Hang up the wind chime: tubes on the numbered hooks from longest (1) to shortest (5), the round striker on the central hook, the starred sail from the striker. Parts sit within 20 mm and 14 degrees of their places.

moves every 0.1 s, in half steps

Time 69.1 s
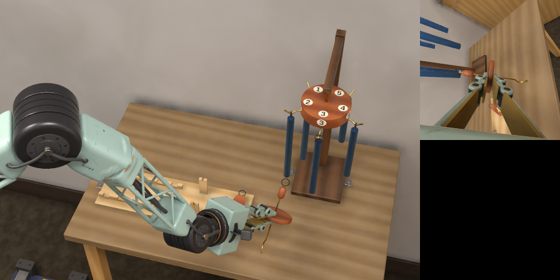C547 R528876531558558557469581450011e419723473

R576510535536512477500
R573506552536512475500
R570504560534514475500
R567494565534514475500
R563484566534512473500
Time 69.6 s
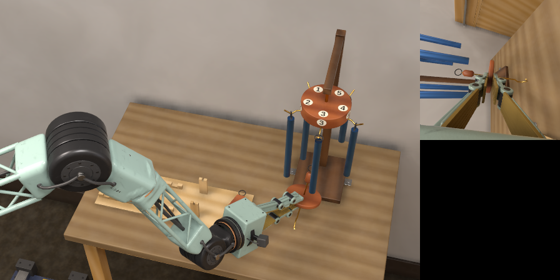C547 R547876545572528563483596478011e429747478

R549466558534510475500
R534448551533510478500
R519428537531508480500
R511420524527504483500
R501416508526502485500
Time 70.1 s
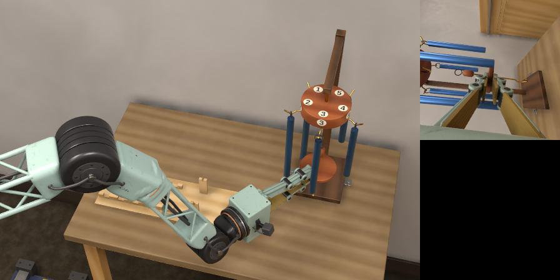C547 R554859554578499562499600503011e430758486

R497416494522500488500
R495424487519500492500
R495430487513498494500
R497440492
R497448496504500497500
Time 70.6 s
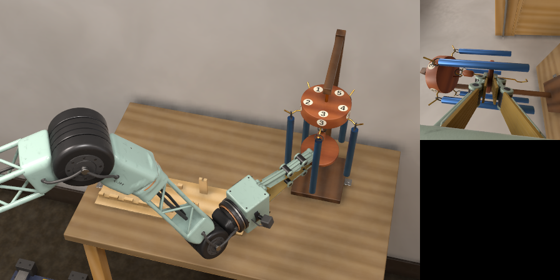C547 R553841551578488561504599514011e428750484

R498466500502500500500
hold
hold
hold
R503504504498498498500
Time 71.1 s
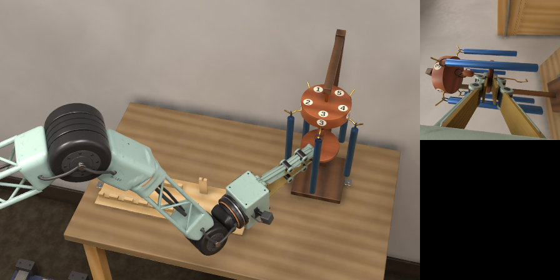C547 R553838552578488561504599515011e427747484

R506506509494498499500
R506506509492498501500
R501506508490500502500
R501508506490500502500
R501510506491500504500
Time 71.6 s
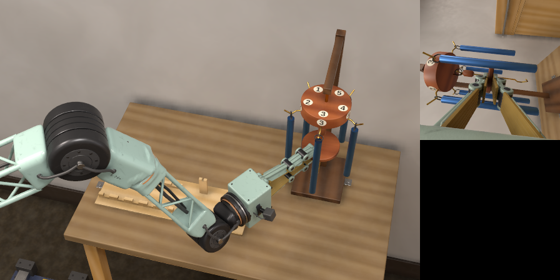C547 R554840554577493563503600507011e427746484

R501510504492500503500
R501510504492500501500
R501512504492500501500
R500510502492500501500
R500504500
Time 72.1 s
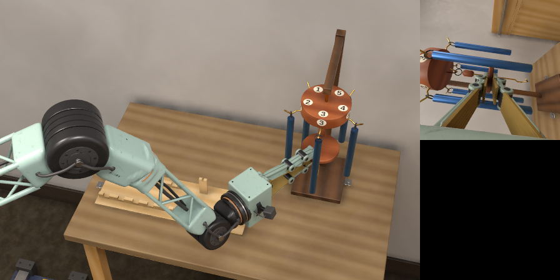C547 R554843554578498563502600501011e427745485

hold
hold
R500500500
R500500500500500500521
hold
hold
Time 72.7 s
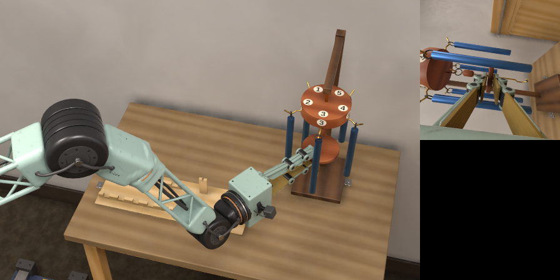C547 R554843554578499563501600500024e426744485

hold
hold
hold
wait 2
R483500485
R464500470
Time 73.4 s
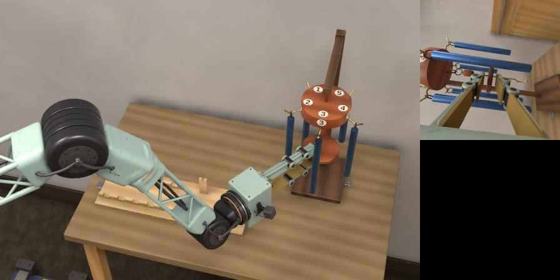C547 R553843554578499563501600500032e426744484

R445498453
R436502449498498500500
R435510457488498500500
R445516476475496498500
R457526498467494498500
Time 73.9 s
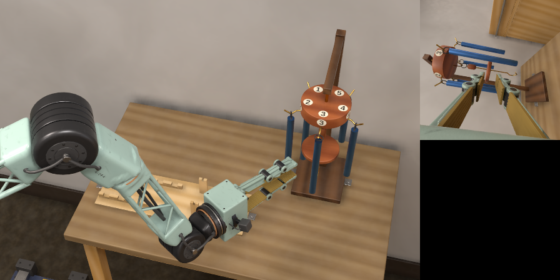C547 R537844543578504563501600492032e423734479

R467528510463494499500
R473530517461494499500
R477526518460494501500
R479526518460494501500
R477526518460494501500
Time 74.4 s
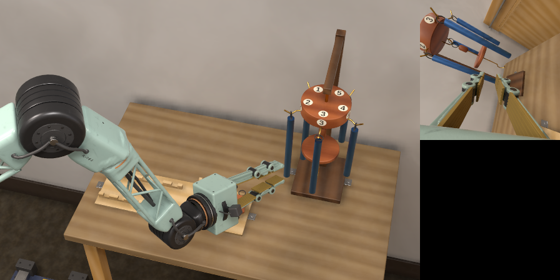C547 R530851547575524562504591460032e418724482

R477528520460494501500
R479526520460494501500
R479526520460494501500
R479526520460494501500
R481526520460494501500
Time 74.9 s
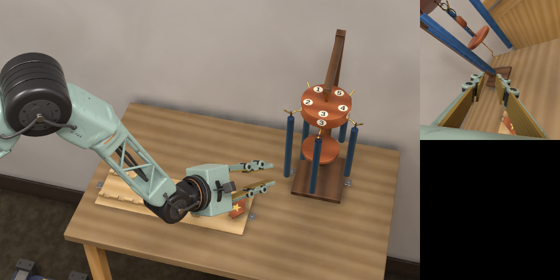C547 R525858552571544554508572431032e412717489

R483524519460492503500
R481524520462490503500
R483524517462490503500
R485526517462490503500
R485522517462488505500
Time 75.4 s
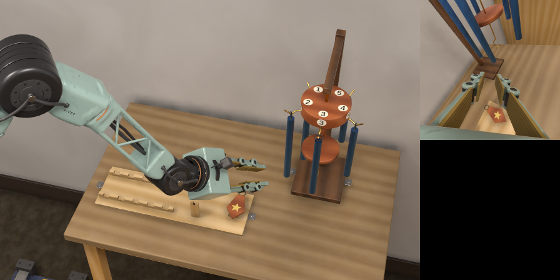C547 R521865557566562543515545412032e406713497

R485522517463486507500
R486522515463484507500
R486522515465484507500
R488522514467482508500
R490520514467480510500
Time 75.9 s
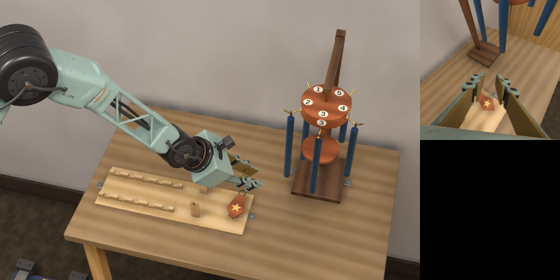C547 R517871561556577530527517405032e403713504

R492520510467480510500
R490520510470478512500
R493518507472478511500
R491518508472476513500
R490518512472476513540
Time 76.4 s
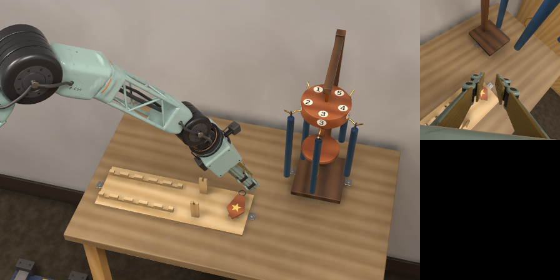C547 R514876564543589518546496411032e404718510

R492518510474476515540
R493520507477474517540
R493518505479474516540
R493520505481472516536
R491518506481472518500
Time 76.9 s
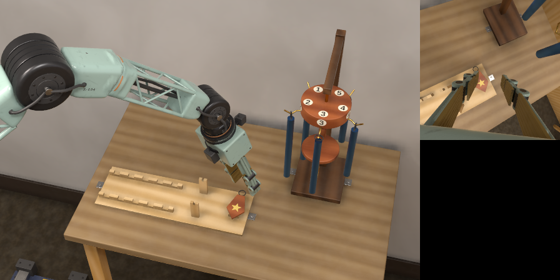C547 R512881566526596506567487427070e407729515

R491520504481472520500
R493520505483472519500
R491520504483472519500
R490522502483472519500
R490522502485472519500
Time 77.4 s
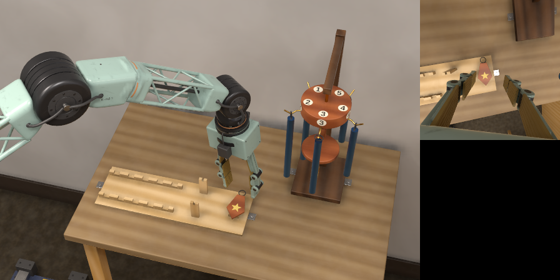C547 R510885567508600495585491448078e412746520

R490524502485472519500
R490528500487474517500
R491536498490480514500
R493538493494486509500
R497526494
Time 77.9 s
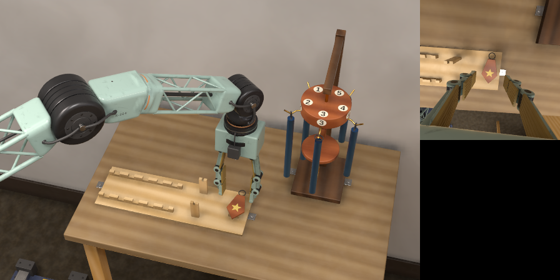C547 R507893566495599486595500468078e416765524

R498510498498498500500
hold
hold
hold
hold
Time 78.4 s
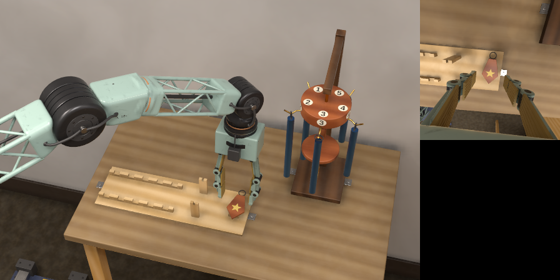C547 R507894566495599485595500469078e416766524

R501524496500502500500
R501546492
R499556492
R497544494
R497530496
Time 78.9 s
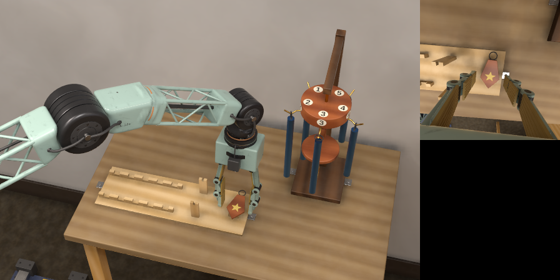C547 R507904565495599485595500468078e418772524

R499528496
R499514496
hold
R500498500
R500500502500500500460
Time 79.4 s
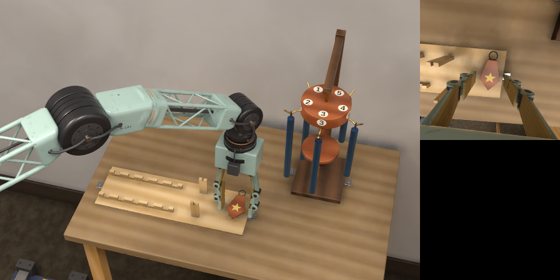C547 R507907564495599485595500468078e418773524

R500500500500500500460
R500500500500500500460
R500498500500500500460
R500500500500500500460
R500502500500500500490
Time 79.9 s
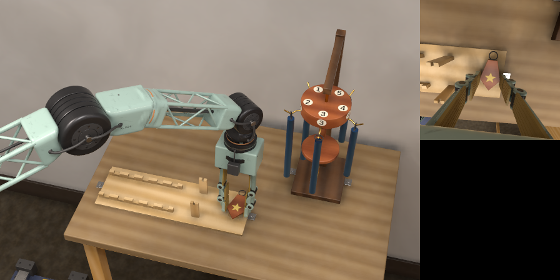C547 R507907564495599485595500468054e418773524

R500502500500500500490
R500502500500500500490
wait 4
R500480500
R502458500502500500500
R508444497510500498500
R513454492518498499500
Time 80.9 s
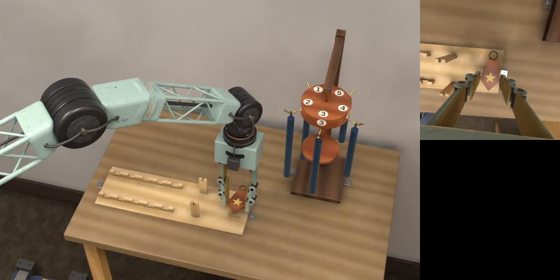C547 R508899564497599489595500468056e417766523

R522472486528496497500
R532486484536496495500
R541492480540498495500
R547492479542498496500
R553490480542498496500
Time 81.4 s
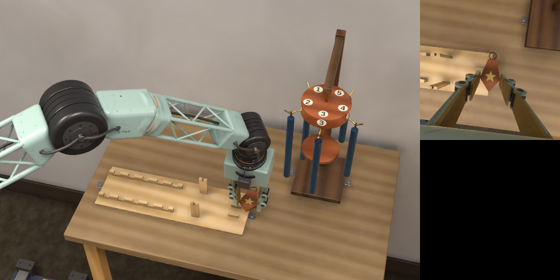C547 R517895559501598518596505472054e421753507

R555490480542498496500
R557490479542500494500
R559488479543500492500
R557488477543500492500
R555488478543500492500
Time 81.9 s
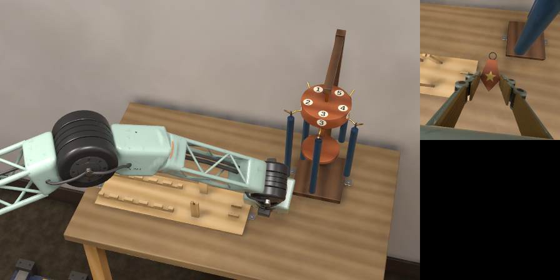C547 R531892554505586550596509475054e429756488

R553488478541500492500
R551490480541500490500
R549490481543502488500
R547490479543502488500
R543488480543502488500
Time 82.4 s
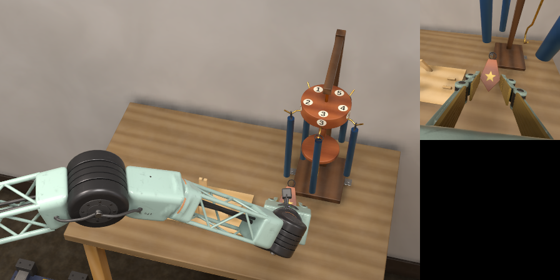C547 R543889548512565575597508478054e436767471

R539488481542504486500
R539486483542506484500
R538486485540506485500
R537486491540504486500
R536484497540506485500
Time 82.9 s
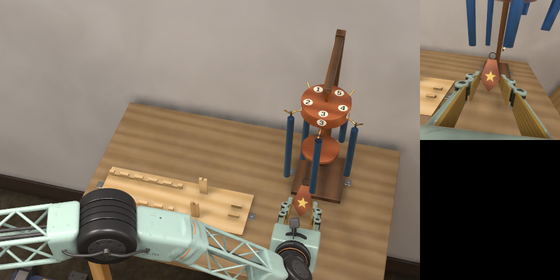C547 R552886545520536591597504477054e439784460

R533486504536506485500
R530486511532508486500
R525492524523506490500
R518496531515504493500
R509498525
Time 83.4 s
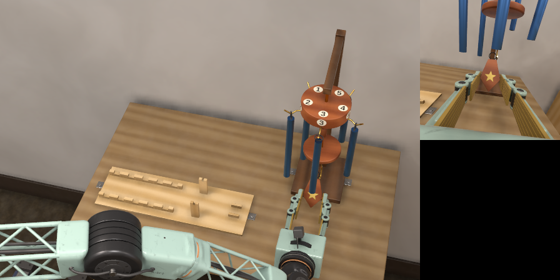C547 R559883550525517595597500475054e440802460

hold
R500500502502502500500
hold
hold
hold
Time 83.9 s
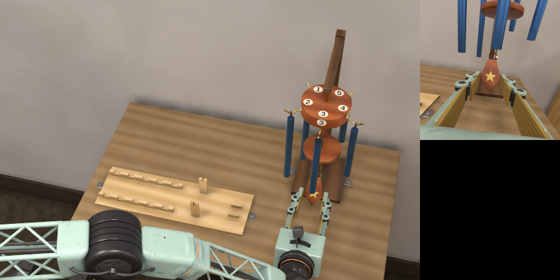C547 R559883550526516595596500473054e440803460

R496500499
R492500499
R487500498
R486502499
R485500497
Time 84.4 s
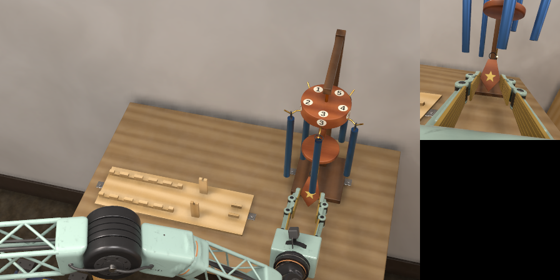C547 R556883550527515595596500473054e440799460

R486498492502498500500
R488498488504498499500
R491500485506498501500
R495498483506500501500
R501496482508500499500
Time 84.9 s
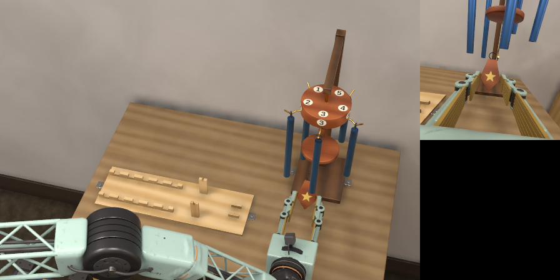C547 R554882546527511596596501473054e440798458

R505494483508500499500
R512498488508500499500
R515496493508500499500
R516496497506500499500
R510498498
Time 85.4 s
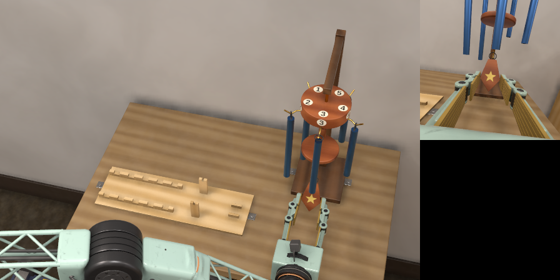C547 R557882544526506596597501474054e440806456

R504498499504502497500
hold
hold
R502504510500502502500
R503508518
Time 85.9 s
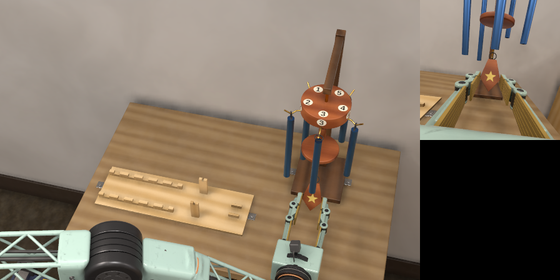C547 R558882545527505596596501473054e440807456

R504512524
R506512521
R505514517
R505518513
R504520509
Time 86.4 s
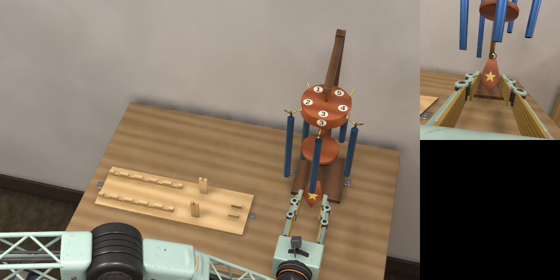C547 R559886550527506596596501473054e440813460

R502520510
R501510506
hold
hold
R500500500500500500524
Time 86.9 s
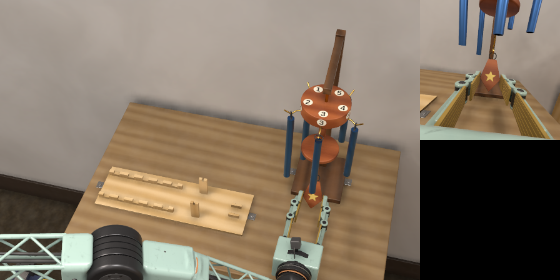C547 R559888551528505596596501472054e439816460

hold
hold
hold
hold
R498500488
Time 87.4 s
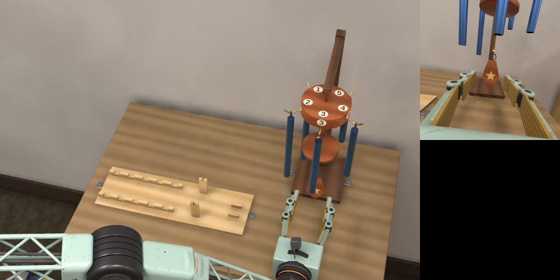C547 R559888551528505596596501472078e439816460

R493500471
R487498450
R484496436
R480496422
R476494413
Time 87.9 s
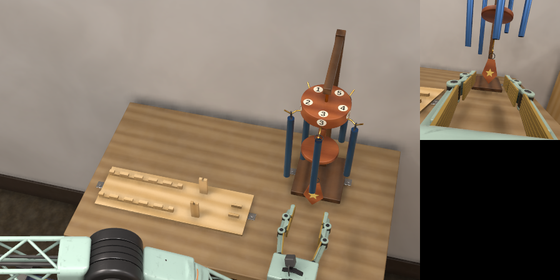C547 R555887535529504596596501471078e440808453

R475490409
R476492415
R480492424
R484494438
R490496457
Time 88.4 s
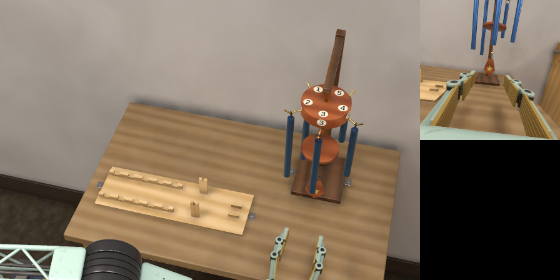C547 R549885516529505596596501471078e441799439

hold
R499500496
hold
hold
hold
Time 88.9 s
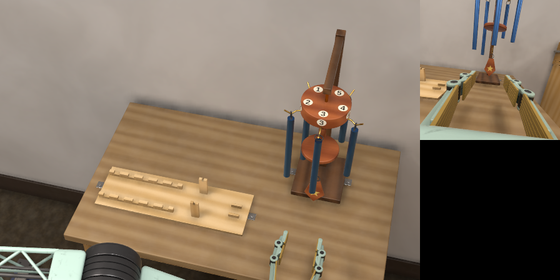C547 R549885515528505596596501472078e441799437

hold
hold
hold
hold
hold
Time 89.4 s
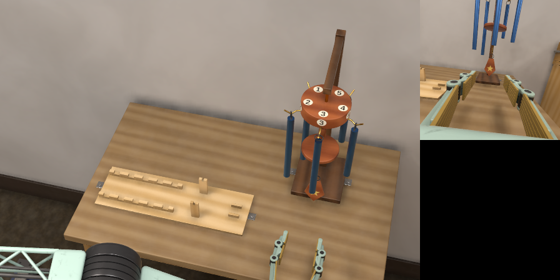C547 R549885515528505596596501472078e441799437

hold
hold
hold
hold
hold
